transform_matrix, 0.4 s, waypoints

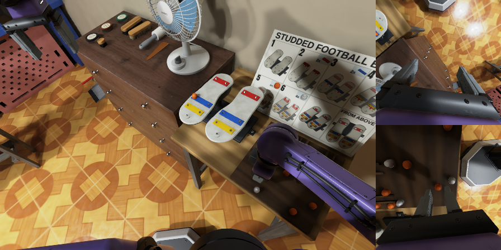R 307 -412 58, 0 0 -100, -77 63 0, 31. L 588 100 417, 0 0 -100, 0 100 0, 94. Base. Camera 111 -238 681, 56 5 -83, -10 -99 -13
right matrix: -0.634 -0.773 0.002 0.307 -0.773 0.634 0.003 -0.412 -0.004 0.001 -1.000 0.058; gripper: 0.031
left matrix: -1.000 0.000 0.000 0.588 0.000 1.000 0.000 0.100 0.000 0.000 -1.000 0.417; gripper: 0.094
base: 0.000 0.000 0.000

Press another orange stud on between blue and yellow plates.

right matrix: -0.635 -0.773 0.002 0.307 -0.773 0.635 0.003 -0.412 -0.004 0.000 -1.000 0.037
left matrix: -1.000 -0.001 0.000 0.588 -0.001 1.000 -0.001 0.100 0.000 -0.001 -1.000 0.417
